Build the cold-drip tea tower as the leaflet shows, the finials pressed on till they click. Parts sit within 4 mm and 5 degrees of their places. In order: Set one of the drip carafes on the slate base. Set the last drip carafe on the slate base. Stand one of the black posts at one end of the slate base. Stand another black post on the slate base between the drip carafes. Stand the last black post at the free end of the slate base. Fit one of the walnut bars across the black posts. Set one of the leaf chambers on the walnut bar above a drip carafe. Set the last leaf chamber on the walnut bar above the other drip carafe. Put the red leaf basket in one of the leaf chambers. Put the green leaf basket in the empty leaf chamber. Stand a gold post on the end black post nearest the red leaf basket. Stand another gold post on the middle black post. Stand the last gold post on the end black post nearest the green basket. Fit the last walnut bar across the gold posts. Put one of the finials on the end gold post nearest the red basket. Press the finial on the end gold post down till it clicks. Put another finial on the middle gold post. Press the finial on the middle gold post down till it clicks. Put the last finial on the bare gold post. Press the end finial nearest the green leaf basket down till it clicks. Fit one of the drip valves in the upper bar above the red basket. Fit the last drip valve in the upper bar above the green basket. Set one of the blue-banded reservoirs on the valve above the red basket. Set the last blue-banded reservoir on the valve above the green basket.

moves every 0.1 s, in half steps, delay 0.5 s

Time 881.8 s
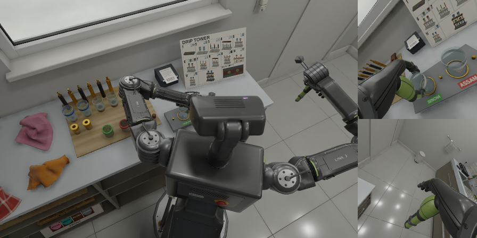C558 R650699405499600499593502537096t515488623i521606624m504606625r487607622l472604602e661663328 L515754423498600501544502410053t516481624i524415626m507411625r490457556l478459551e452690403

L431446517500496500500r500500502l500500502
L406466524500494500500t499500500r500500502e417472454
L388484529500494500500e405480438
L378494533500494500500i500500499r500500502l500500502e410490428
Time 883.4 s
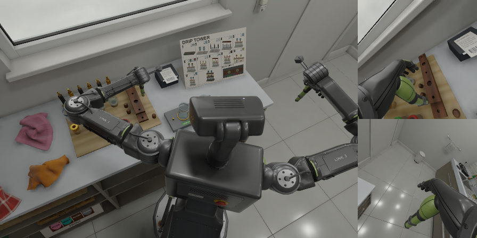C558 R649699405499600499593502537096t515488623i521606624m504606625r487607622l472604602e661663328 L445736444499600500557501418084t515503624i524404625m507404626r490460566l479461560e408680364

L388494529501494501500
Re499498501 L404494526501494501500e508494520
L424494521
L457492515501496501500
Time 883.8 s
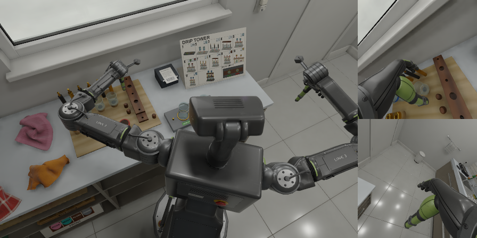C558 R649699405499600499593502537096t515488623i521606624m504606625r487607622l472604602e661663328 L422736451499600499561500421084t515503624i524404625m507404626r490460566l479461560e407680361

L486496502
L501496499501500501500
hold
L503498497t500496500i500505500m500503499
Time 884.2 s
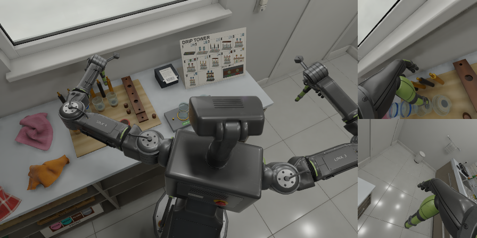C558 R649699405499600499593501537096t515488623i521606624m504606625r487607622l472604602e661663328 L398736458499600498565499424084t515503624i524404625m507404626r490460566l479461560e408679362

L504516499t500494500i500507500m500504499
L506540500i500507500m500505500
L506554503t500495500i500507500m500505500
L504558502t500495500i500507500m500505500
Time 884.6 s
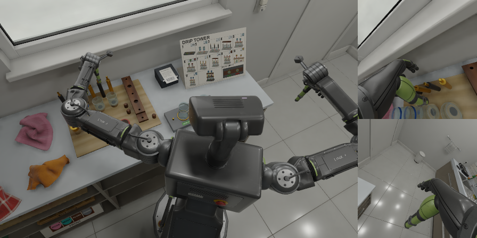C558 R649699405499600499593502537096t515488623i521606624m504606625r487607622l472604602e661663328 L392735460499600499566500425084t515503624i524404625m507404626r490460566l479461560e408679364

L503550500t500495500i500506500m500505500
L503536497t500495500i500506500m500505500
L502520496t500495500i500506500m500505500
L500510497t500495500m500505500
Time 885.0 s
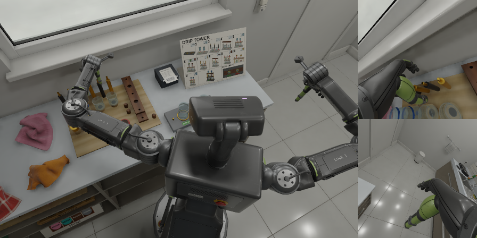C558 R649699405499600499593501537096t515488623i521606624m504606625r487607622l472604602e661663328 L393741460499600499566500424073t515497624i524411625m507408625r490460566l479461560e409680366

L501502499t500495500i500505500m500505500
Lt500496500i500505500m500505500
Lt500496500m500505500
Lt500496500i500504500m500505500
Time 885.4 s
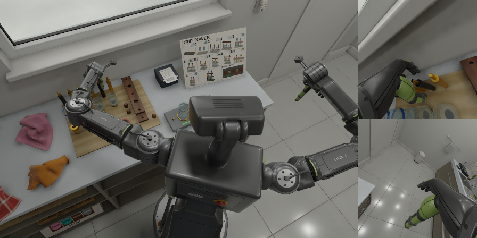C558 R649699405499600499593501537096t515488623i521606624m504606625r487607622l472604602e661663328 L393751461499600499566500424060t515492624i524419625m507414625r490460566l479461560e410682367

Lt500496500i500504500m500505500
Lt500496500i500504500m500505500
Lt500496500i500504500m500505500
Lt500496500i500504500m500505500
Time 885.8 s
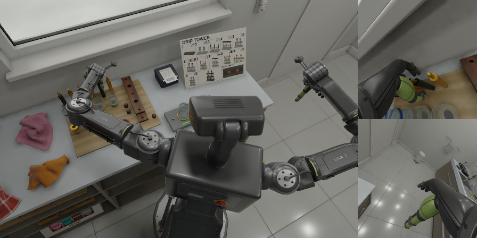C558 R649699405499600499593501537096t515488623i521606624m504606625r487607622l472604602e661663328 L393753461499600499566500424049t515486624i524425625m507420625r490460566l479461560e410682368

Lt500496500i500504500m500505500
Lt500496500i500504500m500505500
Lt500496500i500504500m500505500
Lt500495500i500504500m500505500
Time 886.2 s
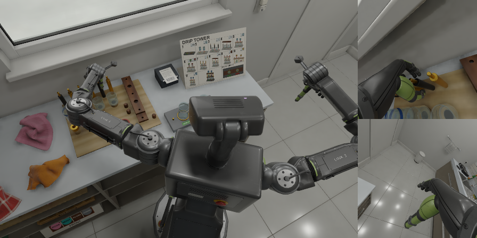C558 R649699405499600499593501537096t515488623i521606624m504606625r487607622l472604602e661663328 L393753461499600499566500424040t515482624i524429625m506426625r490460566l479461560e410682368

Lt500495500i500504500m500505500
Lt500495500i500504500m500505500
Lt500495500i500504500m500505500
Lt500495500i500504500m500505500
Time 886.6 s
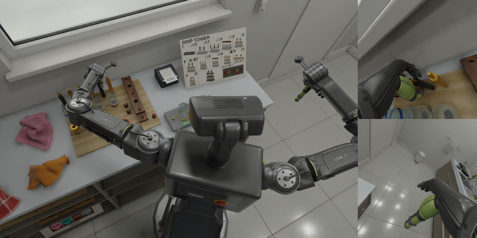C558 R649699405499600499593501537096t515488623i521606624m504606625r487607622l472604602e661663328 L393752461499600499566500424030t515478624i524434625m506432625r490460566l479461560e410682368

Lt500500499i500505500m500499500
Lt500494498i499501499m500502498l500499499
Lt501487496i499503498m499505497r500500498l500500498
Lt501486497r500500497l501500497
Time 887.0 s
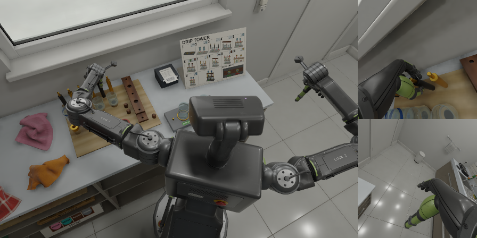C558 R649699405499600499593501537096t515488623i521606624m504606625r487607622l472604602e661663328 L393752461499600499566500424019t515472624i524439625m506438625r490460566l479461560e410682368

Lt501488497i499504498r500500497l501500497
Li499505498r500500497
Lm500506498r500500497l500500497
Lr500500497
